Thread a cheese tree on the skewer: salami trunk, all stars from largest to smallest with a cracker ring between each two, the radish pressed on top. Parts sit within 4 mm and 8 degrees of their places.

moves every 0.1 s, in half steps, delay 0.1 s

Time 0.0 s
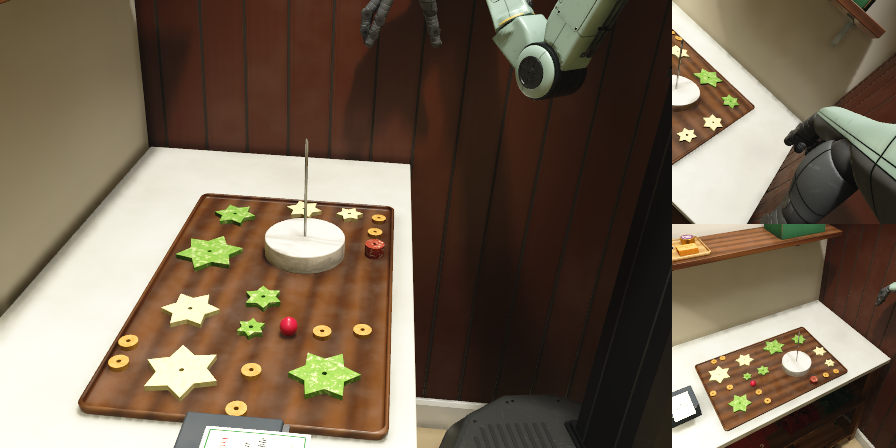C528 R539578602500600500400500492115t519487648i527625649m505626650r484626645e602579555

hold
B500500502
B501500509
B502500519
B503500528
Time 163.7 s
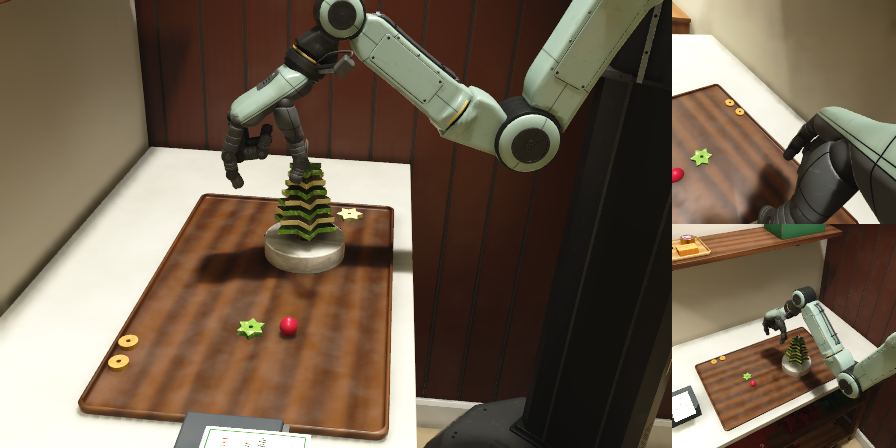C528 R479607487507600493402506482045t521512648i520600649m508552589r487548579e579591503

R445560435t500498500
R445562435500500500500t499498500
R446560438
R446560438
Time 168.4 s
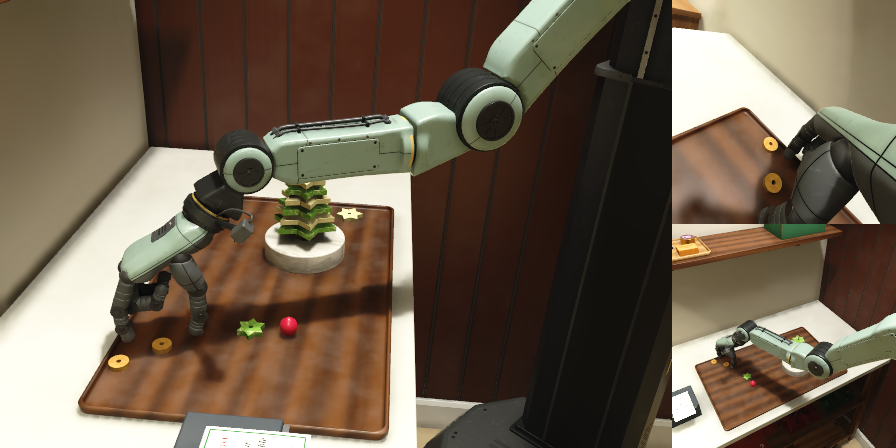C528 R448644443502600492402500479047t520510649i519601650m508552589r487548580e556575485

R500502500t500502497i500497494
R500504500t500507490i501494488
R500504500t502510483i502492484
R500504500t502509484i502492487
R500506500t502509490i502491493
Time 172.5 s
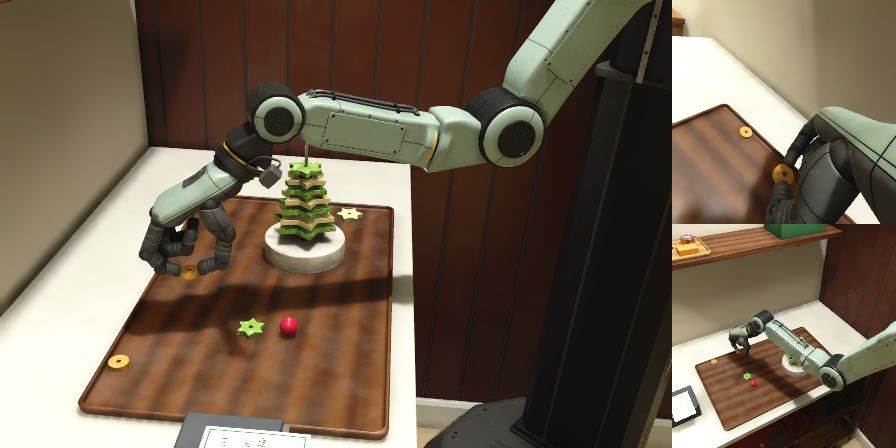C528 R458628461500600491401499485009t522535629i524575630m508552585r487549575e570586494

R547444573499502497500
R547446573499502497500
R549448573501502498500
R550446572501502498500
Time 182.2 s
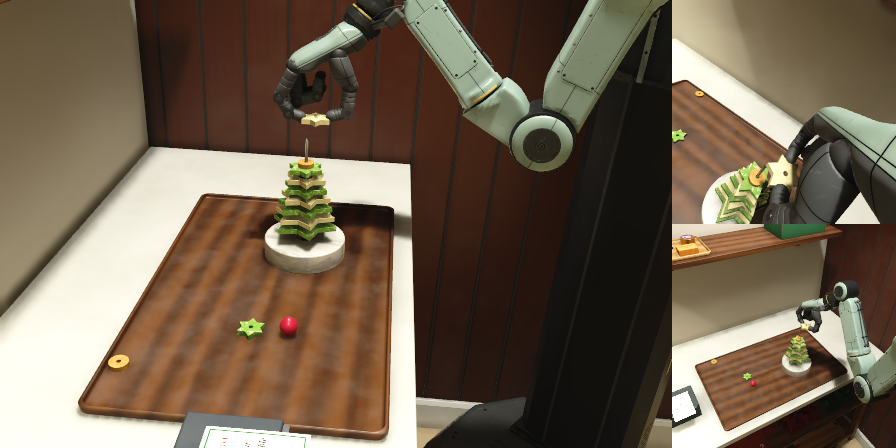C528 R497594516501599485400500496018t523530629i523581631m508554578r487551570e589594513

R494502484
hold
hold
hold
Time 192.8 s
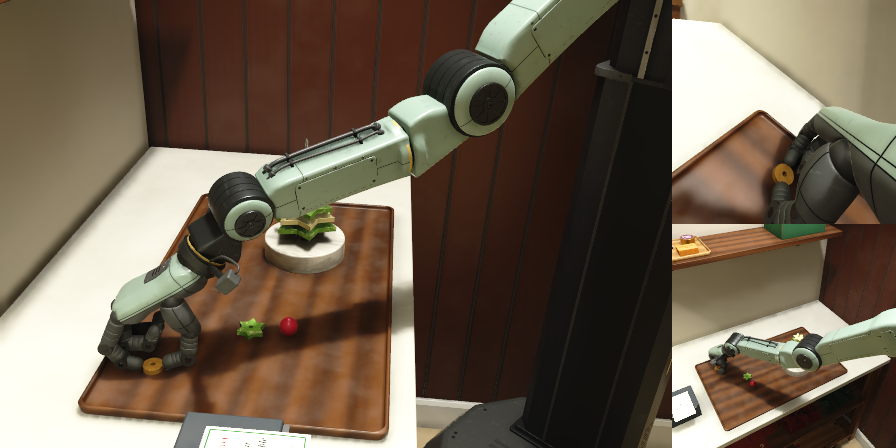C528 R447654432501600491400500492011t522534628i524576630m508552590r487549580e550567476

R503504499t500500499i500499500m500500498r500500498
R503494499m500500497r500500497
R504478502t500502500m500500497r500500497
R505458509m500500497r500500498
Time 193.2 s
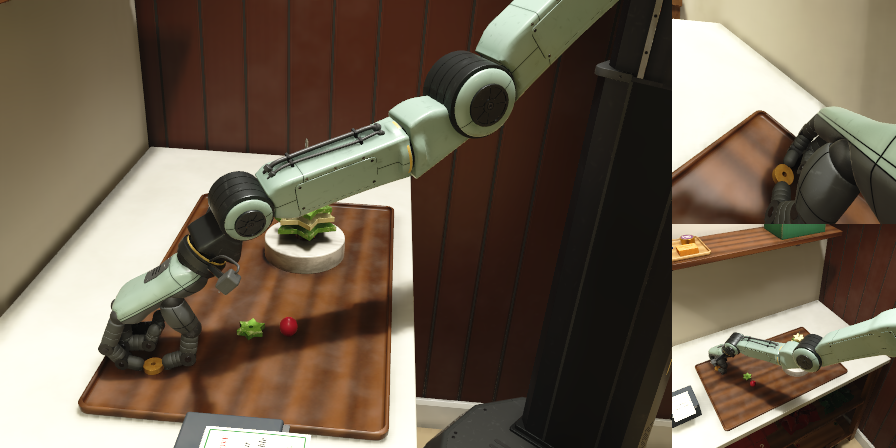C528 R447653432501600491400500492011t522534628i524575630m508552587r487549578e552569477

R512448518r500500498
R517444527i500498500
R523444538500502500500i500498499
R528446545
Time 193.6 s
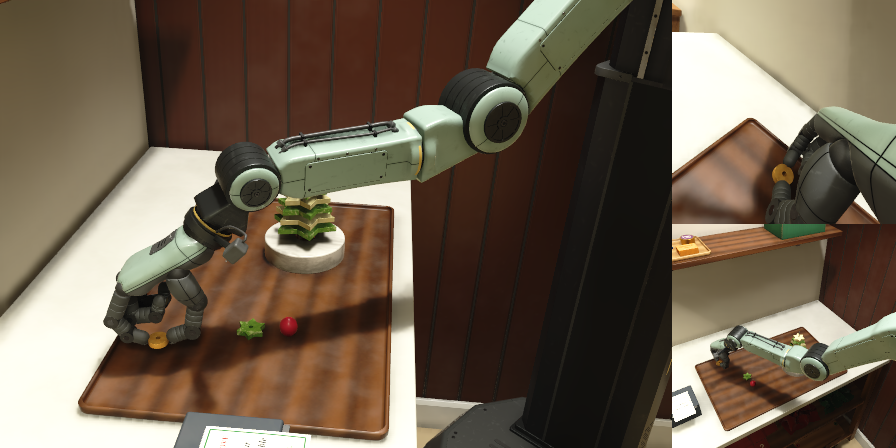C528 R449643436500600491400500492010t522535629i524575631m508552585r487549576e558575480

R533446554
R537442566
R542442575
R544442580
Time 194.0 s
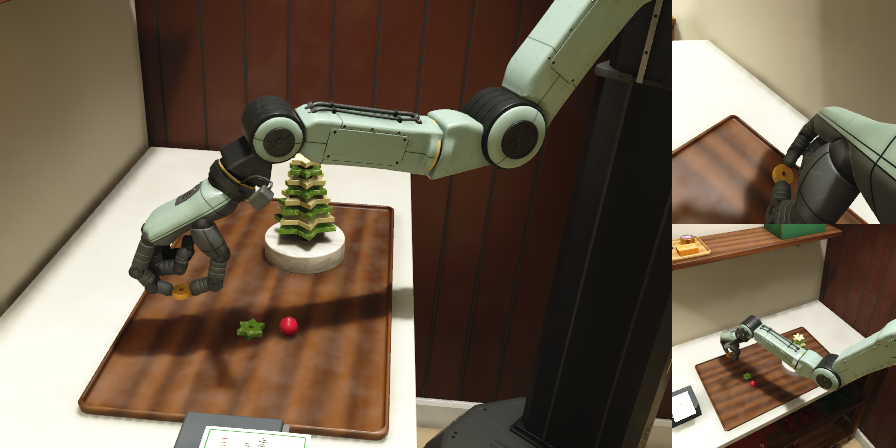C528 R457629450500600491400499493009t522535629i524575630m508552585r487549575e570585490

R546444581
R545444583499500497500
R544446584
R544446584
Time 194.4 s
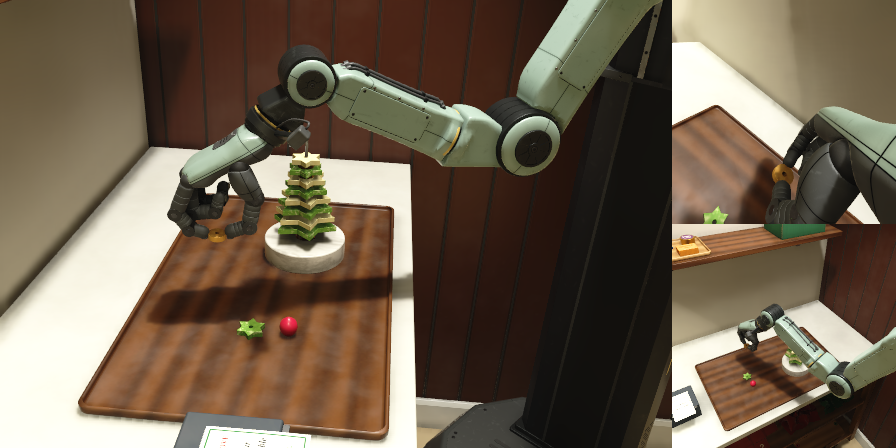C528 R466618465499600491400499493009t522535629i524575630m508552585r487549575e576589495

R545446583
R545446583
R544448584
R546452585
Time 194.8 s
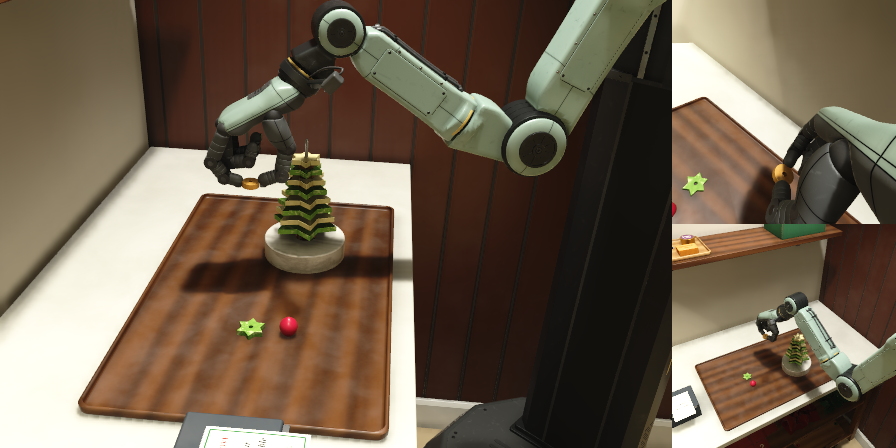C528 R477604486499600490400499493009t522535629i524575630m508552585r487549575e582592504

R550456587501498498500
R551462589
R548474586
R542490579
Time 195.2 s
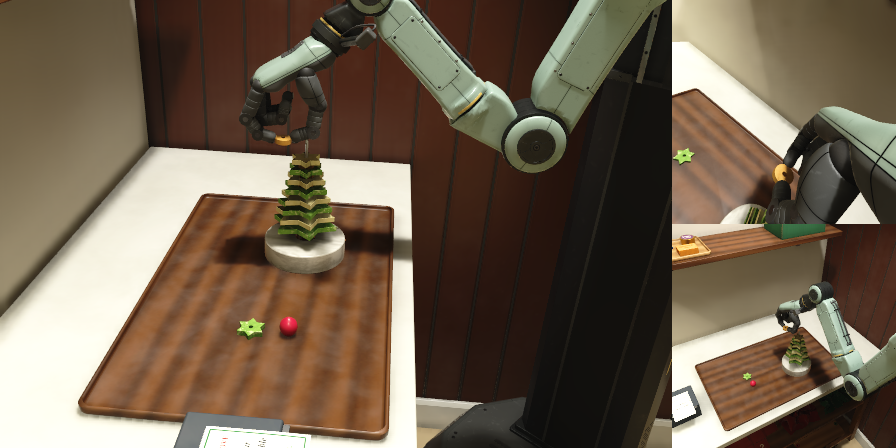C528 R488595505499600490400499492009t522535629i524575630m508552585r487549575e585593510

R530500561503500497500
R517502536
R508502517501500498500
hold
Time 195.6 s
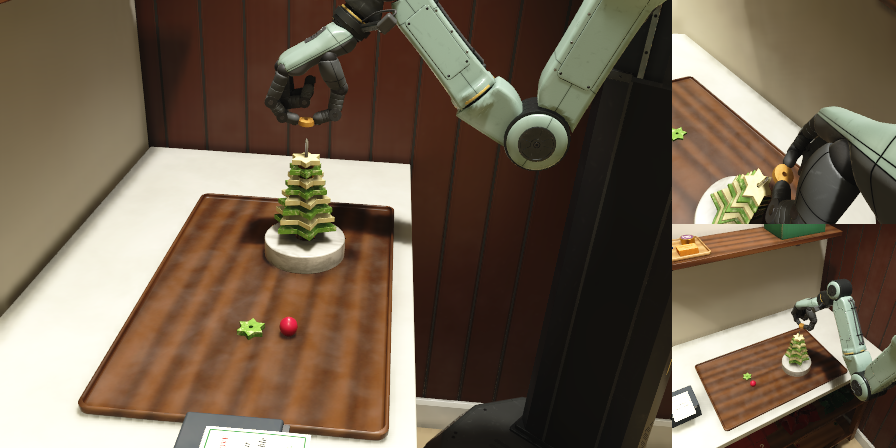C528 R494595515500600491400499492009t522535629i524575630m508552585r487549575e587594512

hold
hold
R499500493
R499502487
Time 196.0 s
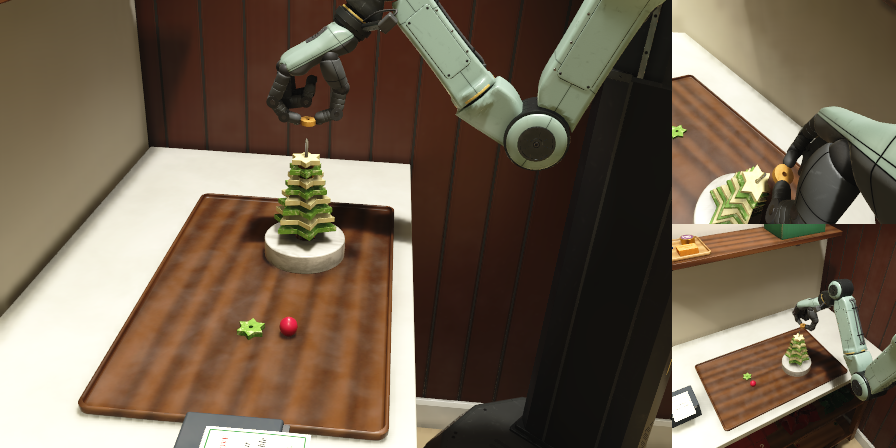C528 R494595516501600491400500492009t522535629i524575630m508552585r487549575e587594513

R501506483
R502508481
R500510485
R499514493
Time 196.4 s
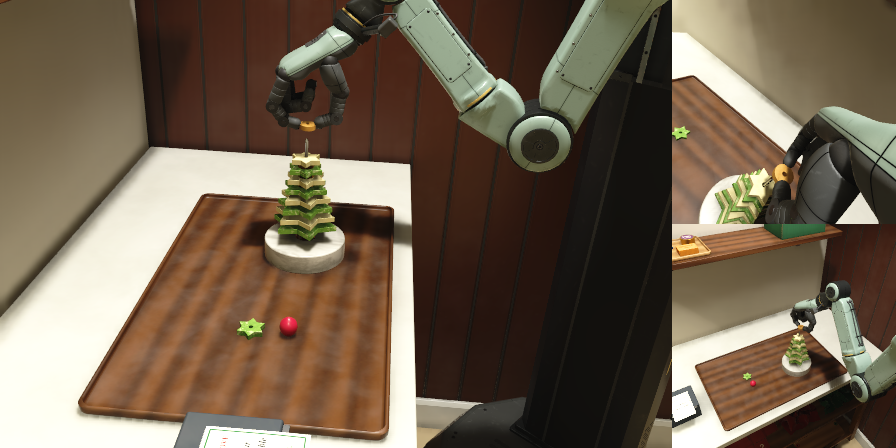C528 R494596513501600491400500492009t522535629i524575630m508552585r487549575e588594511

R501518498
R500520500
R500522500
R502524501
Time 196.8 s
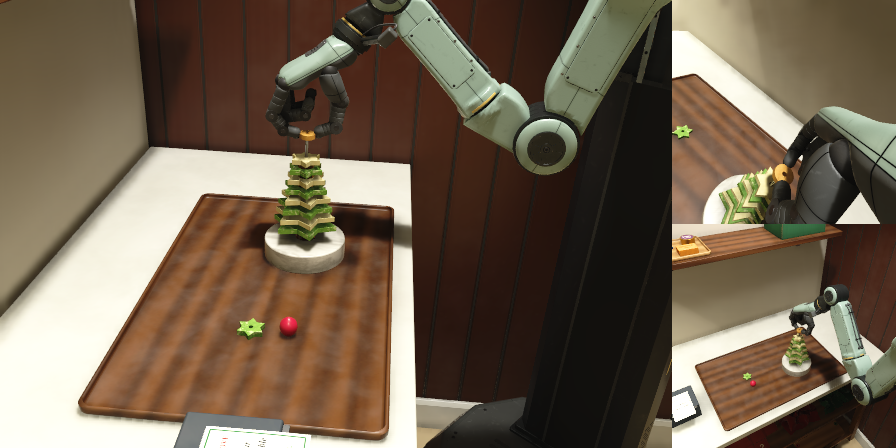C528 R494600512501600491400500492009t522535629i524575630m508552585r487549575e591595510

R500524500
R500524500
R500522500
R500518500
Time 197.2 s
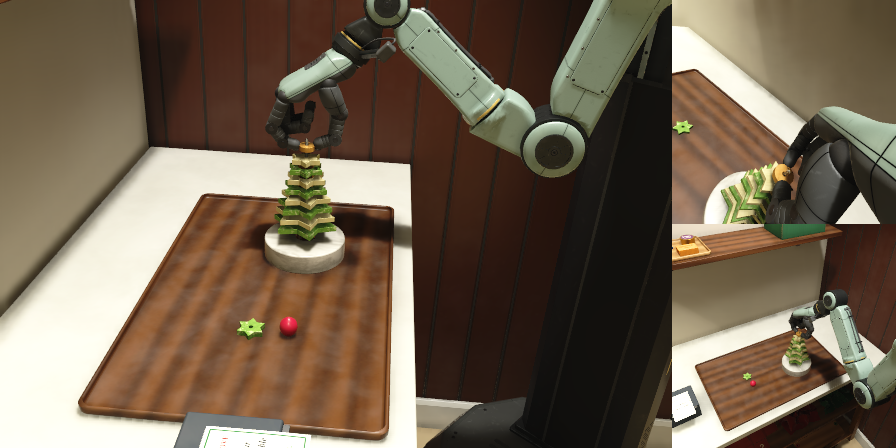C528 R494606512501600491400500492009t522535629i524575630m508552585r487549575e594596510

hold
hold
hold
R500498500i500499500
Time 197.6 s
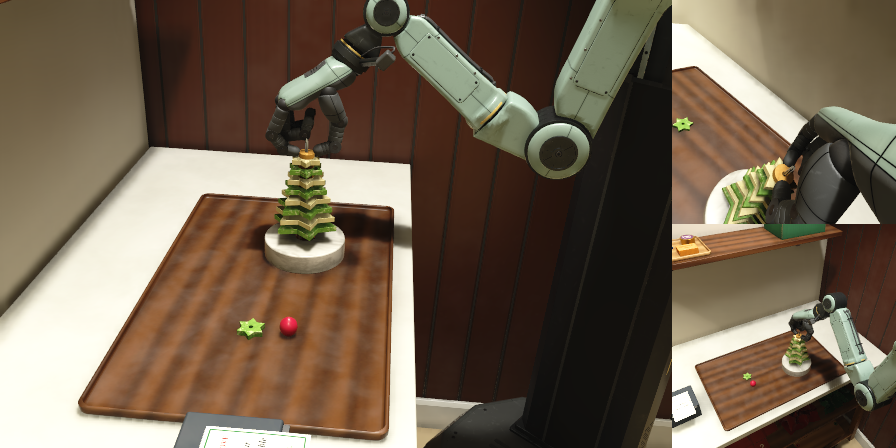C528 R494607512501600491400500492009t522535629i524575630m508552585r487549575e595596510

Ri500499500
R500496500t500499500i500501500
R502490501500498500500
R501474507500494500500t500498500i500502500
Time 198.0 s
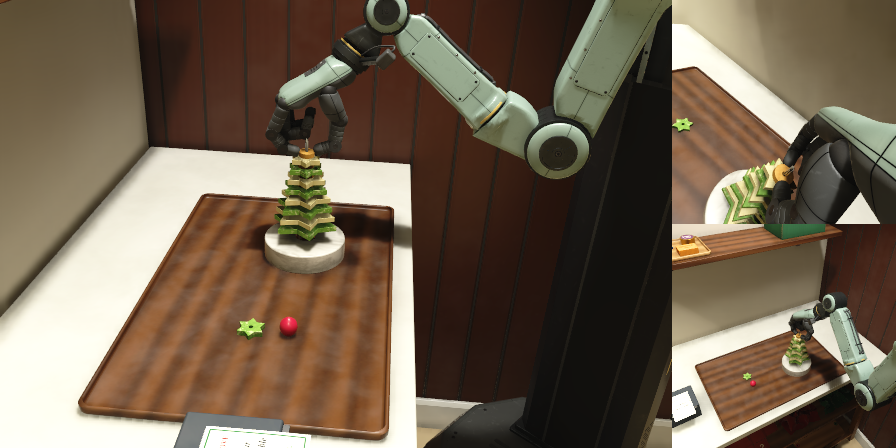C528 R494607512501600491400500492010t522535629i524575630m508552585r487549575e595596510

R500460511500490500500t500498500
R499456502498480499500t500495500i499506500m500500501r500500501
R500464485498470499500t500495500i499507500m500500503r500500503
R499492452498464499500i499506500m500500504
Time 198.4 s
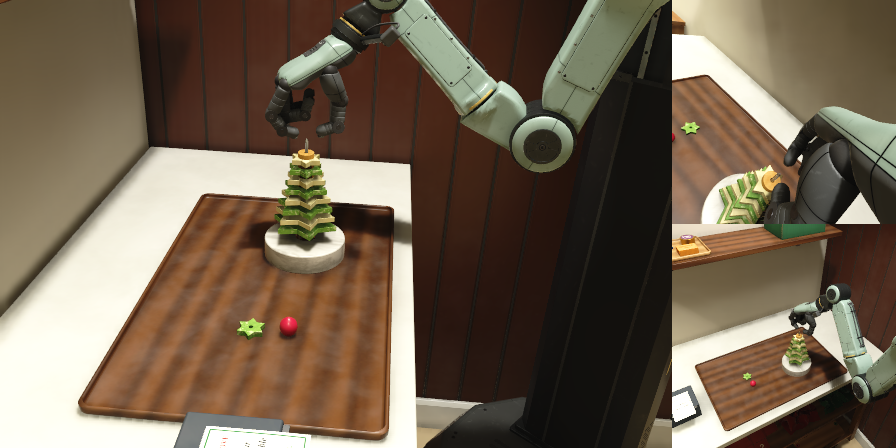C528 R494598513502600491402500480016t522531629i523579630m508552586r487549576e589594512

R495522421498464499500t500499500r500500503
R491544409498470499500
R485556409498474499500
R481564413496476498500
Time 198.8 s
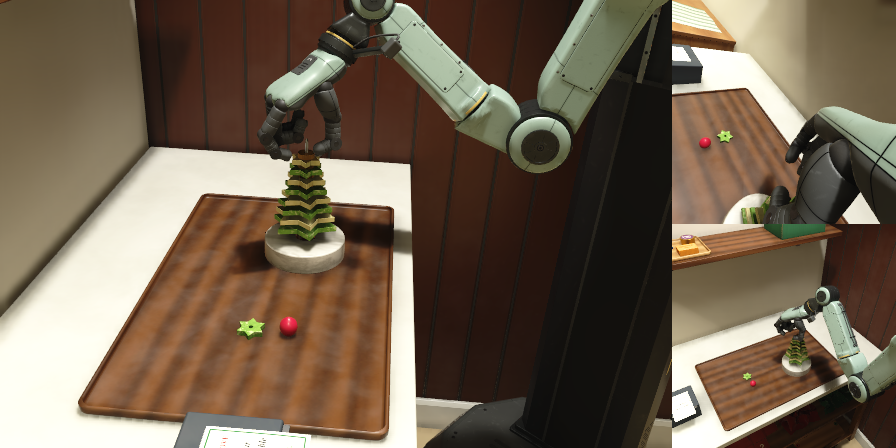C528 R493604496505599491410500456020t522528629i523584630m508552589r487548579e587594510

R478568419496478498500
R475572422496478500500
R470574424497476501500
R468574427497476501500
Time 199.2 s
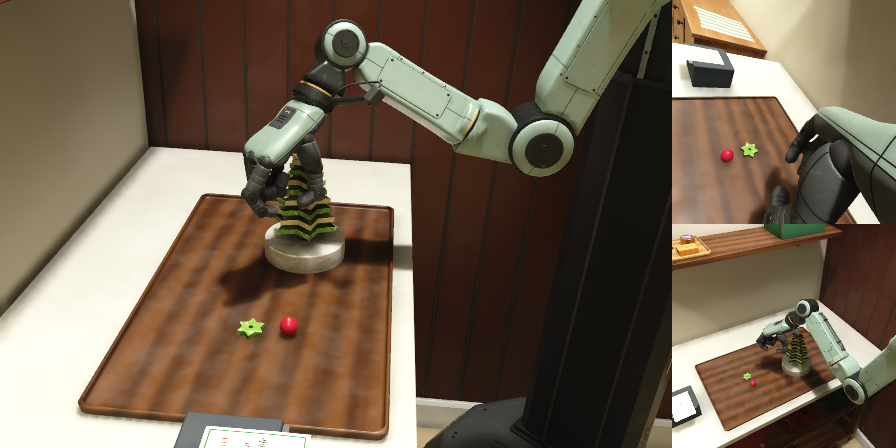C528 R488619478508599490420501441020t522528629i523584630m508552589r487549579e586593506

R467576429496476498500
R469578435496474498500
R472578440497474501500
R477574447497476501500
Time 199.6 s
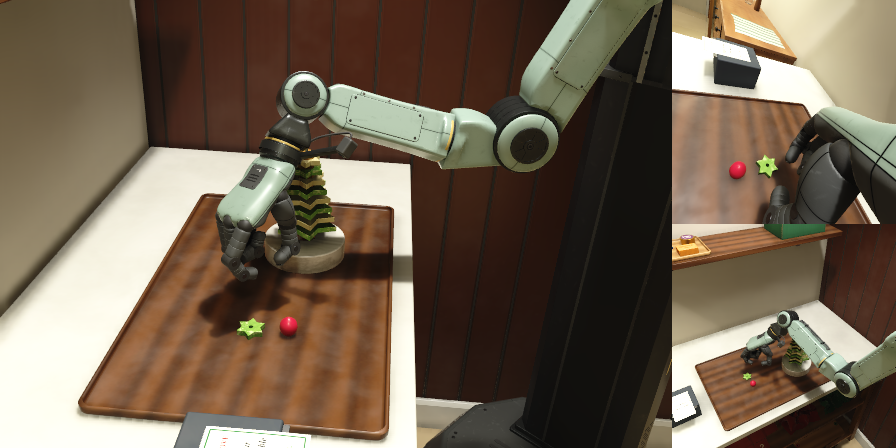C528 R481636463512599491433501426020t522528629i523584630m508552589r487549579e577590502

R482566455497480501500
R489546471497486501500
R493526486499492502500
R498512495
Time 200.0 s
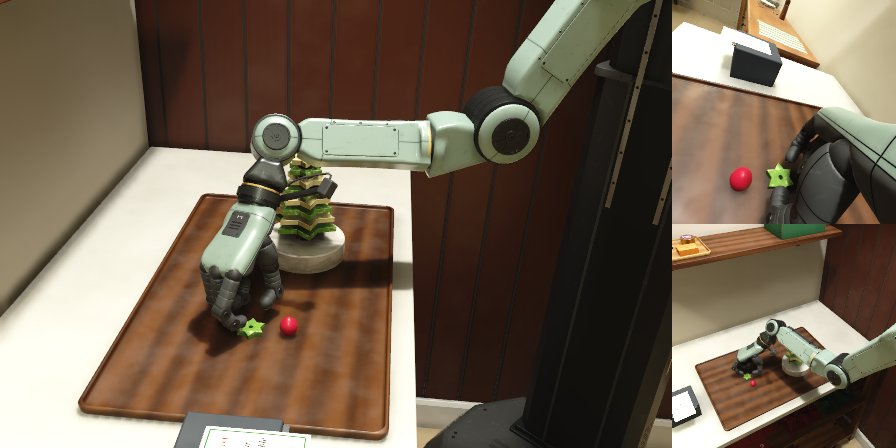C528 R478649455514599492445501417020t522528629i523584630m508552589r487549579e568585498

hold
hold
hold
R496512498
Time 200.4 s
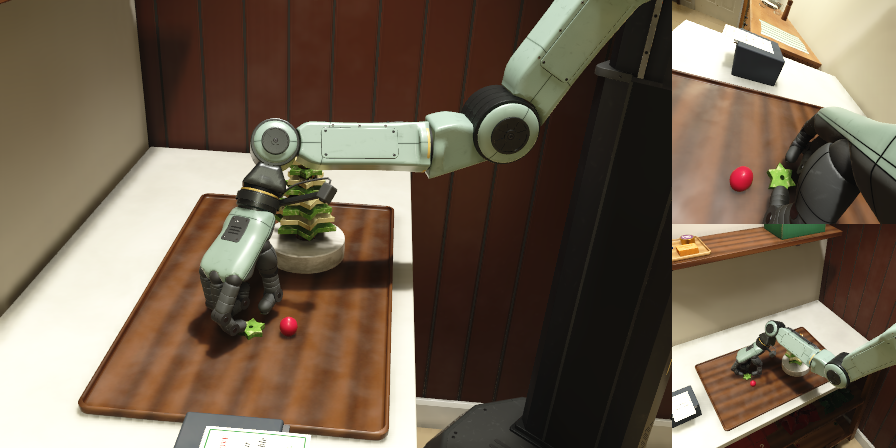C528 R478649454513599492445500417020t522528629i523584630m508552589r487549579e568585498

R494524498
R497524497
R501518498
R500510500
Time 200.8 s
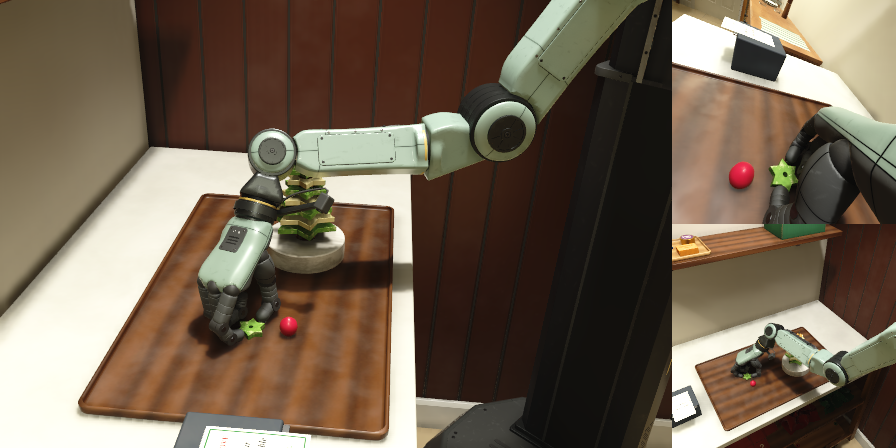C528 R477653454513599492445500417020t522528629i523584630m508552589r487549579e567584498

hold
hold
Rt500501500i500499500
Rt500505500i501496500
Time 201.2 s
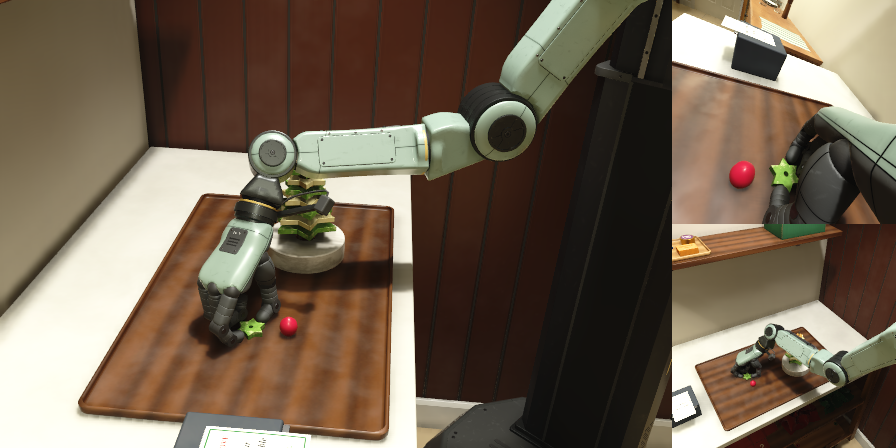C528 R477654454513599491445500417020t522529628i523584630m508552589r487549579e566584498

hold
Ri501496501
Ri500496501
Ri500495500
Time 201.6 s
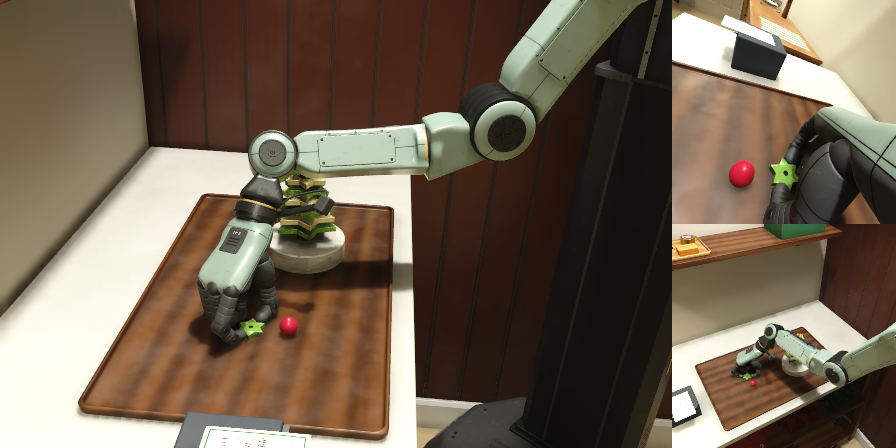C528 R477654454513599492444500417015t522532628i524580630m508552589r487549579e566584498

Rt500498500i500499500
Rt500501499i500498499m500500498r500500498
R504504502m500500496r500500496
R504492502t500503499i500497499
R501476503t500502500m500500496r500500496
